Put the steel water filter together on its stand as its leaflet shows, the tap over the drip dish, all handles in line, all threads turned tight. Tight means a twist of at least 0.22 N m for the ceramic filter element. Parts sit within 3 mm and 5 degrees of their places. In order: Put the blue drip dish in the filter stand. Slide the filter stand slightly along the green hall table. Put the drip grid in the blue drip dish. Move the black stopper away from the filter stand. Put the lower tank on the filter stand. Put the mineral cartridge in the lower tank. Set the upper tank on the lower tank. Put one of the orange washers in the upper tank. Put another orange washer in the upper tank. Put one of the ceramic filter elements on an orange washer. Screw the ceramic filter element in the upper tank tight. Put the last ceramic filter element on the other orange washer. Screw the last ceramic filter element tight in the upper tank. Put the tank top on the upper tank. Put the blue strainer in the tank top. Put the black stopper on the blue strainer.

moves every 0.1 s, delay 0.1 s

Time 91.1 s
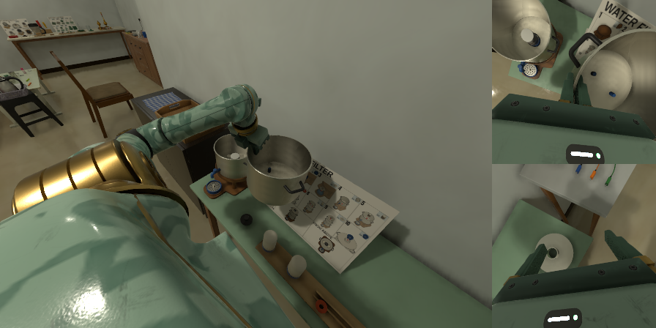C544 R639622174560580493488500401110e555595129 L506598367520594529580501440005e428572339 E552544

L471489540499495500500e494498497
L469491538499494500500e495499497
L468493537500493501500e496499498
L467495534499493501500e497500498
L466496533499492500500e498501498
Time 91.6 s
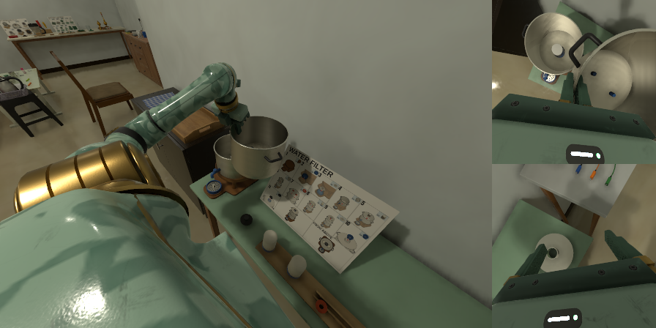C544 R639622174560580493488500401110e555595129 L490594388515594530585503447005e424570338 E552544

L465497532499491500500e499501499
L465498531499491500500
L468501529499491500500
L472506527499490500500
L479511523499489500500
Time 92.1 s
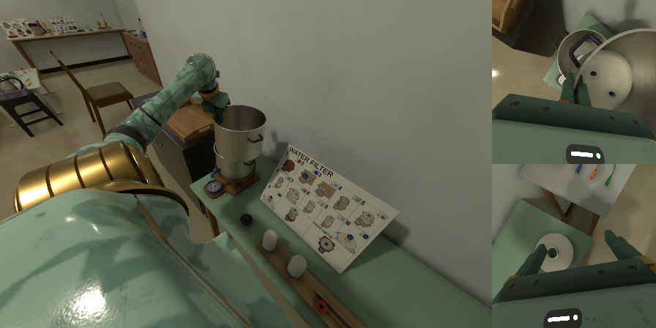C544 R639622174560580493488500401110e555595129 L472594405509595530592504460005e424569338 E552544

L485514518499490499500
L492513512499492499500
L496509507499495499500
L499503503
L500500500500499499500
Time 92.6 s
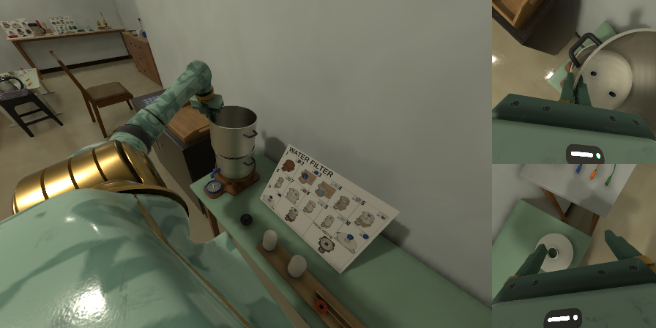C544 R639622174560580493488500401110e555595129 L465601414503595530597505475005e427570339 E552544

hold
hold
hold
L500498500
L500499502e504504500
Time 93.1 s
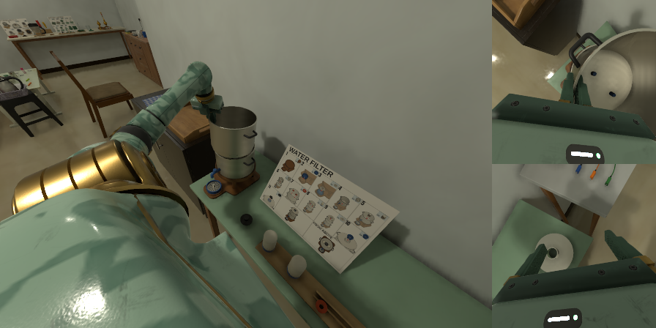C544 R639622174560580493488500401110e555595129 L464602415502595530597505476005e427570339 E552544

L499500504500500498500e505504501
L500501505
L500501504500501498500
L501500504
L500500504
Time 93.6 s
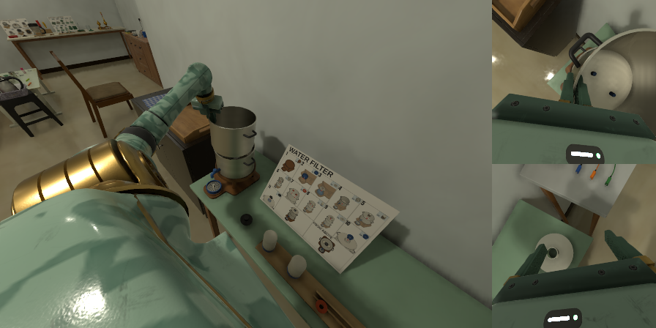C544 R639622174560580493488500401110e555595129 L464603417503595530597505475005e429571340 E552544

L501501503
L501502502
L500503501
L501503500500500498500
L502502501
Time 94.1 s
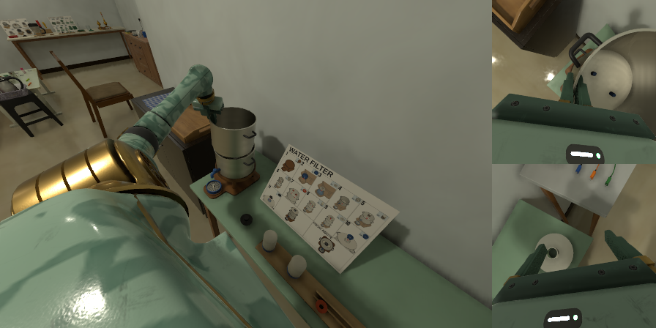C544 R639622174560580493488500401110e555595129 L464605419503595530597505475005e430571340 E552544

L503500502
L504499502
L503499502500500498500
L501500501501500497500
L500500500502500497500
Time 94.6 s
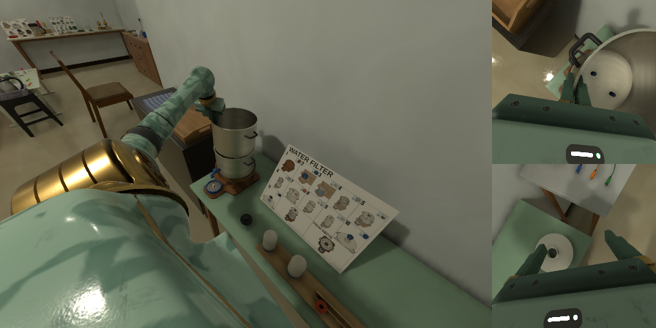C544 R639622174560580493488500401110e555595129 L466606420504595530597504475005e432572341 E552544

L499501499503499496500
L499502498503499496500
L499502498503500496500
L498502498502500497500
L497501498501499497500
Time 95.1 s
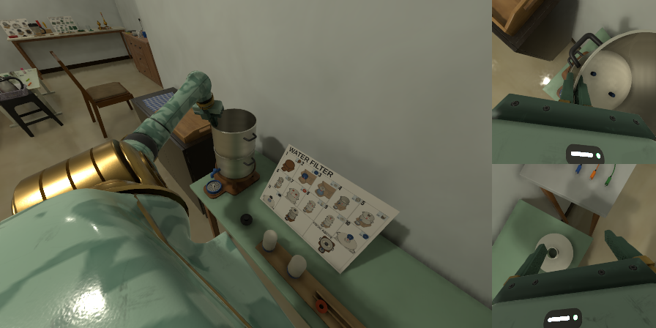C544 R639622174560580493488500401110e555595129 L465608419509593535597500474005e430575338 E552544

L498502498501499498500
L499503498
L500504499
L500503500
L500503500
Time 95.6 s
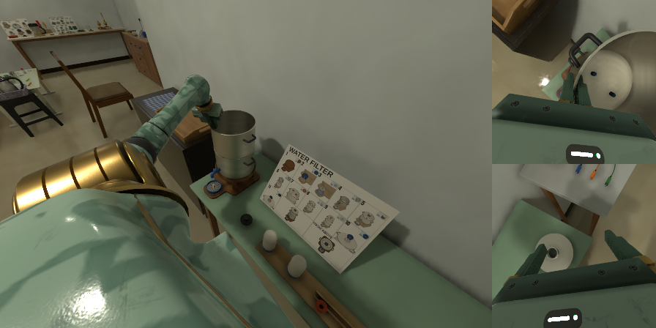C544 R639622174560580493488500401110e555595129 L464610419509593535597500475005e429577336 E552544

hold
hold
L500500499501500499522
L500500499500500500500
L499499500
hold
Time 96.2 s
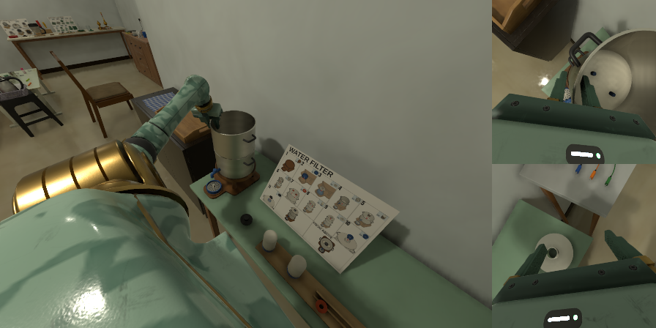C544 R639622174560580493488500401110e555595129 L464611419510593535597499475027e429577337 E552544

hold
hold
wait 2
L500491500
L500481499
L500469499
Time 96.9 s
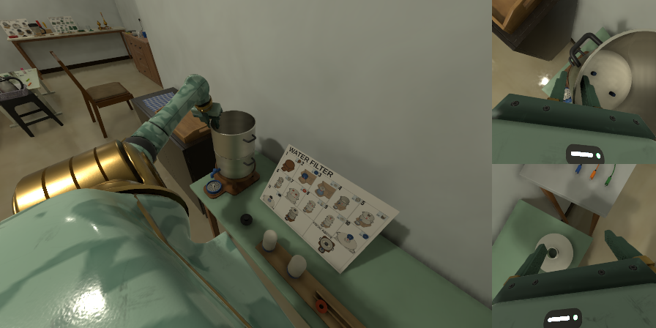C544 R639622174560580493488500401110e555595129 L464609419509593535597499475027e428576337 E552544

L500462497
L504466489500501500500
L509475478500504499500
L517483463500509498500e490508489
L526487450500513497500
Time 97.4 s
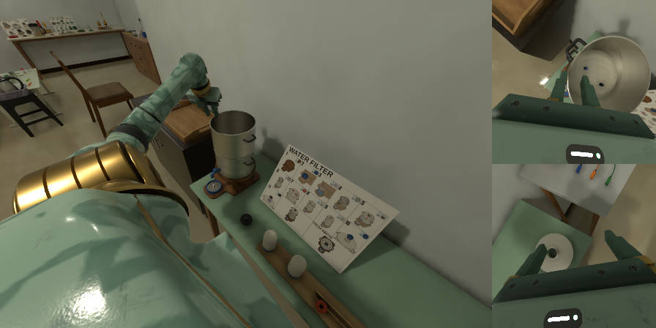C544 R639622174560580493488500401110e555595129 L466593414511593535596499473027e424569338 E552544

L533491444500516496500
L537495443499517496503
L540503446498515497500
L543512450498513497503e502510495
L544522454498510498500e508516496
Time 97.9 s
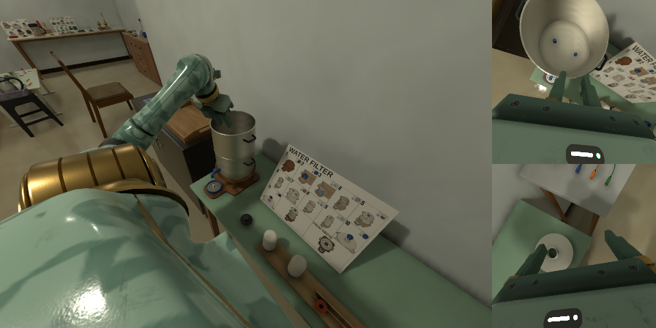C544 R639622174560580493488500401110e555595130 L483589387525591532586494449030e420575332 E552544

L544528457499508498504e512517497
L543531458499506499500e514518498
L543532458500505499504e519520498
L542533459e524523497
L542534460500502499504e530528494
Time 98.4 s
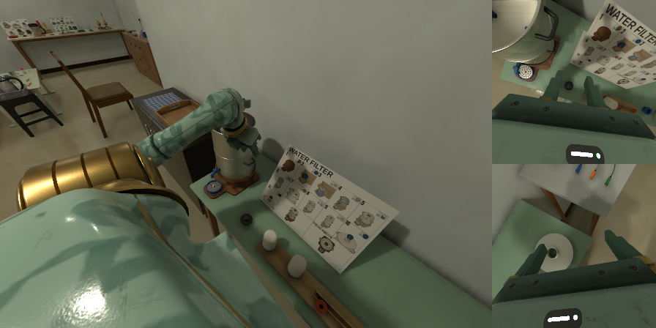C544 R639622174560580493488500401110e555595129 L506603364530591527578493438041e427583331 E552544

L541534460500501500500e535532490
L541534459501500500504e538533484
L541534459502499500500e539533478
L540534459502499500504e539531474
L539534459502499500500e538528472
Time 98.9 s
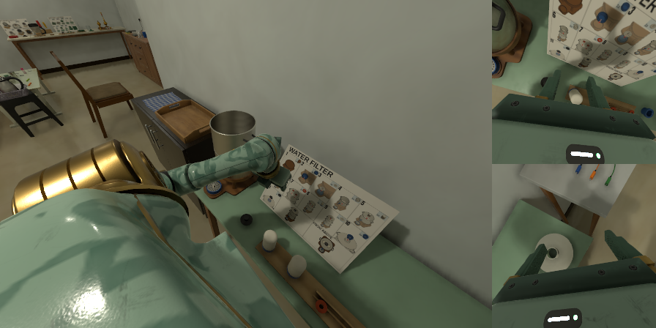C544 R639622174560580493488500401110e555595129 L528621343530591529578495437049e445599324 E552544

L539534459502499500503e536524471
L539534458503499500500
L538534457503499500500
L537533456503500499500
L536532455504501498500
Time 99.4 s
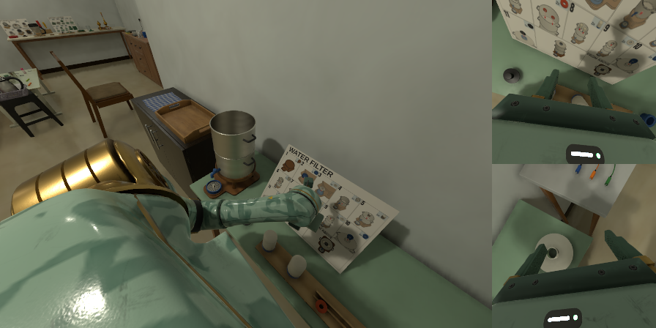C544 R639622174560580493488500401110e555595129 L548640321527590534579499439056e464611310 E552544

L535532453504502497500
L533530451504502497500
L526528449504504496500
L517526448505506495500
L502527448505507495500
